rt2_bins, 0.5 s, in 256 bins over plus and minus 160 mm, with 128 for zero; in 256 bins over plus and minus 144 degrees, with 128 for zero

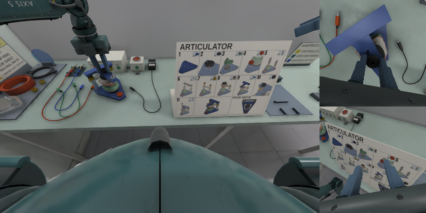R 412 -351 318, 54 46 -71, 64 -77 0, 44. L 515 244 140, 0 0 -100, 8 -100 0, 25. Base. Head 0 52. Camera 104 0 402, 62 0 -79, 0 -100 0

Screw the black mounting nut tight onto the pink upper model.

0 128 128 128 128 128 128 152 127 128 128 128 128 84 203 128 128 128 128 128
